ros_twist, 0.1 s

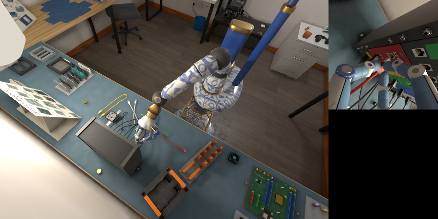R 694 -245 180, 71 -10 -70, 22 -90 36, 9, tips 0 -14 145, 8 4 144, -12 8 146. Base. Camera 905 -47 953, -49 -18 -85, -44 89 7

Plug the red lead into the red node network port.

twist: {linear: {x: 0.000, y: 0.000, z: 0.000}, angular: {x: 0.00, y: 0.00, z: 0.00}}
gripper: {position: 0.000}
thumb: {thumb_x: 0.000, thumb_y: 0.000, thumb_z: 0.000}
index: {index_x: 0.000, index_y: 0.000, index_z: 0.000}
middle: {middle_x: 0.000, middle_y: 0.000, middle_z: 0.000}
cmd_vel: {linear: {x: 0.000, y: 0.000}, angular: {z: 0.00}}
